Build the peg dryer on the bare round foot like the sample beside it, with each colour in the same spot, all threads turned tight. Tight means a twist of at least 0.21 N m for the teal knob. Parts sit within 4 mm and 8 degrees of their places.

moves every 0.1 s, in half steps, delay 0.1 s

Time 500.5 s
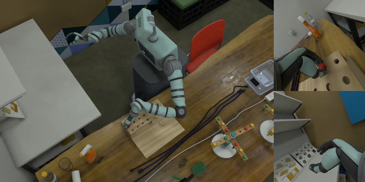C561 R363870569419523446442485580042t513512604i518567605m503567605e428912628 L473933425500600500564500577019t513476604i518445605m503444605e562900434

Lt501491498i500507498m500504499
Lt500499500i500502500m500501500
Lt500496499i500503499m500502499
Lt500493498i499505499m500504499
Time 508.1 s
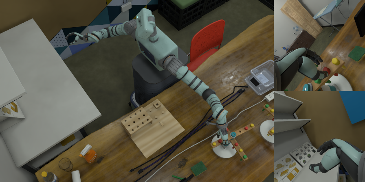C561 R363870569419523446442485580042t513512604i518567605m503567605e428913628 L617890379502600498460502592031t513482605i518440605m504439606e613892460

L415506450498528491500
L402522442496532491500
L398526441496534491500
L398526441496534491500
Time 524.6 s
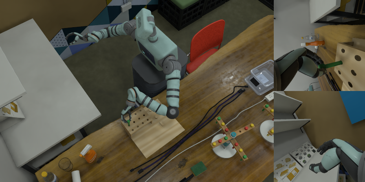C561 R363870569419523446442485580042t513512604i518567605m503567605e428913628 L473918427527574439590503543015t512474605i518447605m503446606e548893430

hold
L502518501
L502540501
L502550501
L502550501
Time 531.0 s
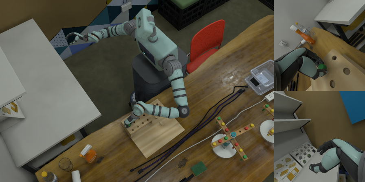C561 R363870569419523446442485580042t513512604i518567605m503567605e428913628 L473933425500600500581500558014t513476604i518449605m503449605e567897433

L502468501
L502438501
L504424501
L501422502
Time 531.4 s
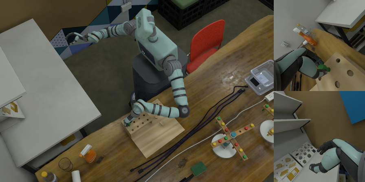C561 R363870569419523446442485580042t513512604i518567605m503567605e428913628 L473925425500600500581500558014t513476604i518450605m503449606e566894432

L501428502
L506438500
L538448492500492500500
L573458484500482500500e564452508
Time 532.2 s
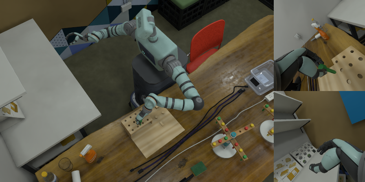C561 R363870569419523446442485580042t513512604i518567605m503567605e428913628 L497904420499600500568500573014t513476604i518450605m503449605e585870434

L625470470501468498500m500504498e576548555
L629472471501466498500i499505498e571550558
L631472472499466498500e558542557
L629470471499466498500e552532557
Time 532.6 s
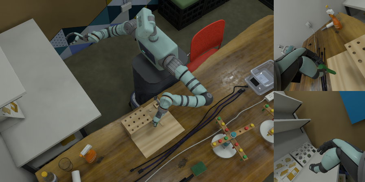C561 R363870569419523446442485580042t513512604i518567605m503567605e429913628 L524897413498600500549500587013t513475604i518451605m503449605e603878446

L626470474499466496500e548522556
L630468477499466496500e543514554
L631470480501468498500
L631470480501466498500
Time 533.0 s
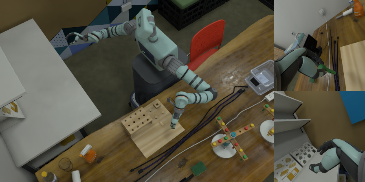C561 R363870569419523446442485580042t513512604i518567605m503567605e428913628 L551891407499600500527500596013t513475604i518451605m503449605e613884458

L629468479501466498500
L630468482499466498500e522500538
L631470486499464498500e518498532
L632470489501462498500e518492530
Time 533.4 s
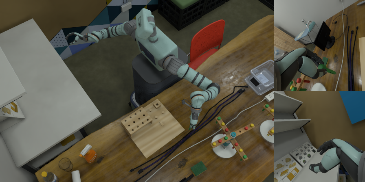C561 R363870569419523446442485580042t513512604i518567605m503567605e428913628 L578884403499600500503500600013t513475604i518451605m503449605e620885468

L632468491501464498500e514490523
L631468492501464498500e511490518
L633470493501464498500e509484511
L633468495499464496500e507484506
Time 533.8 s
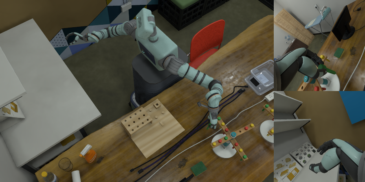C561 R363870569419523446442485580042t513512604i518567605m503567605e428913628 L609877399498600500474499596013t513475604i518451605m503449605e623882473

L632468497499464496500e503482497
L632468497501464498500e498482485
L630470496501464498500e495474482
L626474497499464498500e495470482
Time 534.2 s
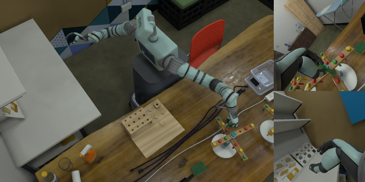C561 R363870569419523446442485580042t513512604i518567605m503567605e428913628 L634871398498600500453499588013t513475604i518451605m503449605e623879471

L606498500499470496500
L579526500499478496500
L549540502499486498500
L524544505
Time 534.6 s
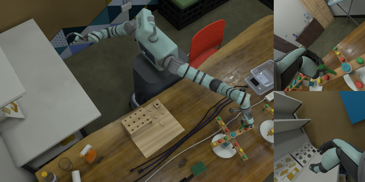C561 R363870569419523446442485580042t513512604i518567605m503567605e428913627 L653873396499600500437500578013t513475604i518451605m503449605e622875469

L509530505501498498500t500494499i500502500m500503499
L503510503
hold
hold
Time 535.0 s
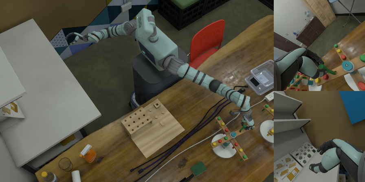C561 R363870569419523446442485580042t513512604i518567605m503567605e428913627 L655879396500600500436500577013t513475604i518450605m503449605e623879470

hold
hold
L503496505
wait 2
L501496504
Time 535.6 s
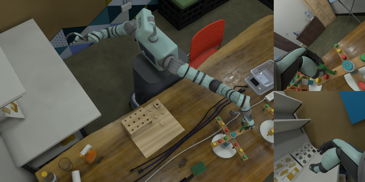C561 R363870569419523446442485580042t513512604i518567605m503567605e428913627 L655879397500600500436500577013t513475604i518450606m503449605e623879470

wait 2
L498498501496500501500
L496504501492500500500
L498510501
L499516502
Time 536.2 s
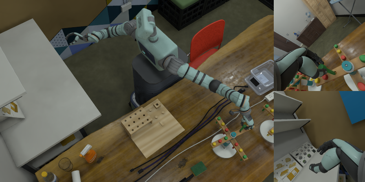C561 R363870569419523446442485580042t513512604i518567605m503567605e428913627 L655879396500600497436502577013t513475604i518450606m503449605e623881471

L501528502
L501542502498500499500
L501554502
L501558502
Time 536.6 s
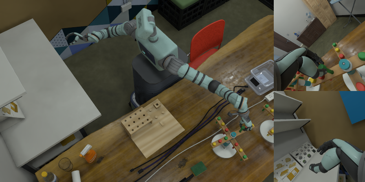C561 R363870569419523446442485580042t513512604i518567605m503567605e428913627 L655886396501600496436503576013t513475604i518450606m503449605e623886473

L501546502
L501528502
L501510504
hold
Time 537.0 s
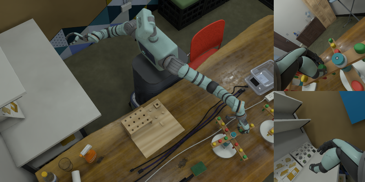C561 R363870569419523446442485580042t513512604i518567605m503567605e428913627 L655897396501600496436504576013t513475604i518450606m503449605e621893476

L501496502
hold
hold
Lt499497499i500502499m500502499
Lt500499500i500501500m500501500
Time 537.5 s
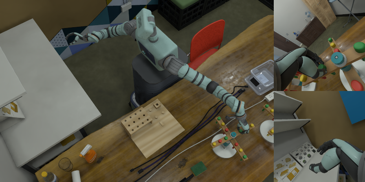C561 R363870569419523446442485580042t513512604i518567605m503567605e428913627 L655897396500600496436503576013t513475604i518450606m503449605e621893476

Lt500501500i500499500m500499500
Lt500501500i500498500m500498500
Lt500502500i500497500m500497500
Lt500503500i500497500m500497500
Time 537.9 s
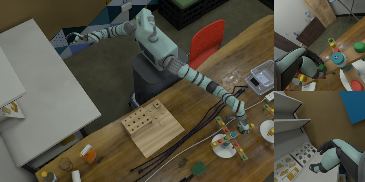C561 R363870569419523446442485580042t513512604i518567605m503567605e428913627 L655897396500600496436503576016t513477605i518449606m503447605e621893476

Lt500508500i500490500m500492500
Lt500512500i500485500m500487500
Lt500510500
Lt500506500m501493500
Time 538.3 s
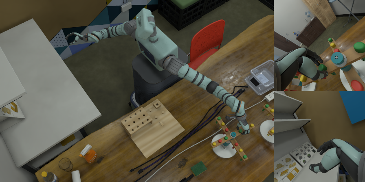C561 R363870569419523446442485580042t513512604i518567605m503567605e428913627 L655897396500600496436503576031t513483605i518440606m503440605e621893476

hold
Li499499500
hold
hold
L499486504
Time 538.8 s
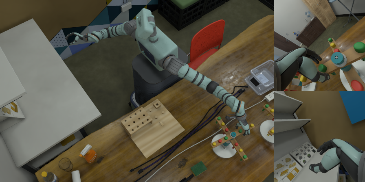C561 R363870569419523446442485580042t513512604i518567605m503567605e428913627 L655897396500600496436503576044t513489605i518432606m504433605e621893476

L495464503
L477454493500504500500
L441464474502512501500
L410476457504518501500
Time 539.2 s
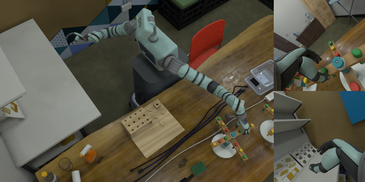C561 R363870569419523446442485580042t513512604i518567605m503567605e428913627 L651891395500600496437503578044t513489605i517432606m504433605e622890474

L396484451504520501500e481492459
L392488450502522501500e477494456
L392488450502522501500
L406504458502518501500
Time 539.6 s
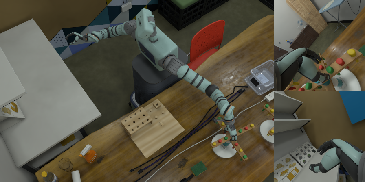C561 R363870569419523446442485580042t513512604i518567605m503567605e428913627 L628888384500600499450501587044t513489605i517432606m504433605e618888466

L437536473502512501500
L467558486501508502500
L488556497499504502500
L499540502
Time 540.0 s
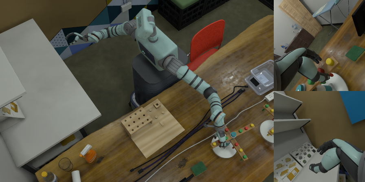C561 R363870569419523446442485580042t513512604i518567605m503567605e428913628 L615897378500600500458500591044t513489605i517432606m504433605e615890462

L501518502
hold
hold
hold
L502496499
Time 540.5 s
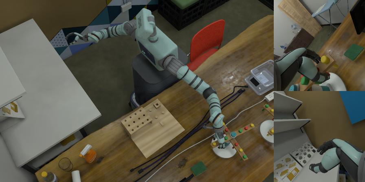C561 R363870569419523446442485580042t513512604i518567605m503567605e428913628 L615901378500600500458500591044t513489605i517432606m504433605e615893464

L506496493
L507496490
L507496490
L507496490
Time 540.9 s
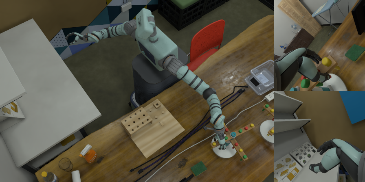C561 R363870569419523446442485580042t513512604i518567605m503567605e428913628 L616901376500600500458500591044t513489605i517432606m504433605e614892462

L507496490
L507496490
L507496492
hold
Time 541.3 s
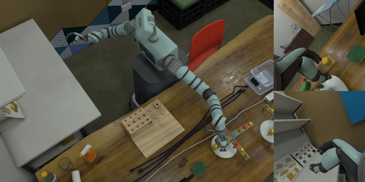C561 R363870569419523446442485580042t513512604i518567605m503567605e428913628 L618901373500600500458500591045t513490605i517432606m504433605e613891460

L500496500
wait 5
L499498502
hold
hold
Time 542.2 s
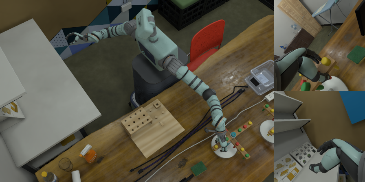C561 R363870569419523446442485580042t513512604i518567605m503567605e428913628 L618901373500600500458500591045t513490605i517432606m504433605e613891460

hold
L502496501
hold
L502496501
hold
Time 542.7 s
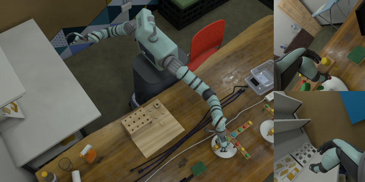C561 R363870569419523446442485580042t513512604i518567605m503567605e428913628 L618901372500600500458500591045t513490605i517432606m504433605e613890460

hold
hold
L498474506
L498448508
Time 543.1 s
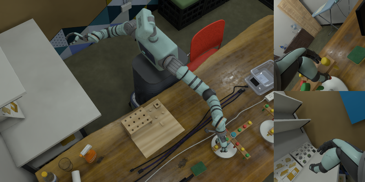C561 R363870569419523446442485580042t513512604i518567605m503567605e428913628 L618901372500600500458500591045t513490605i517432606m504433605e613890460

L498428506
L496420507
L480426519
L459440532
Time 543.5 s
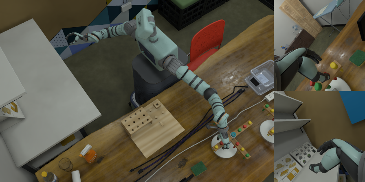C561 R363870569419523446442485580042t513512604i518567605m503567605e428913628 L617886374500600500458500591045t513490605i517432606m504433605e613883457

L436454548
L419468564
L413474568
L419476564
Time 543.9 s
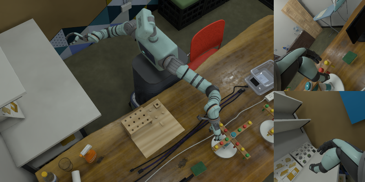C561 R363870569419523446442485580042t513512604i518567605m503567605e428913628 L602877385501600499458501591045t513490605i517432606m504433605e616879459

L437480550
L456486535e507474506
L478494519
hold
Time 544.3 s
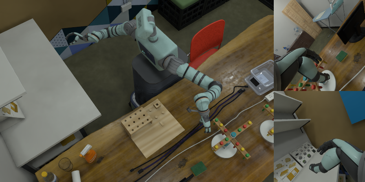C561 R363870569419523446442485580042t513512604i518567605m503567605e428913628 L590874394501600499458501591045t513490605i517432606m504433605e619872463

hold
hold
L501496502
hold
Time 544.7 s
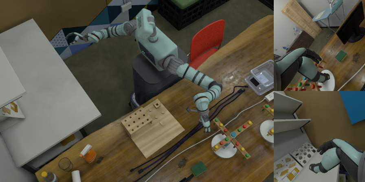C561 R363870569419523446442485580042t513512604i518567605m503567605e428913628 L590874394500600500458500591045t513490605i517432606m504433605e619872463

hold
hold
hold
hold
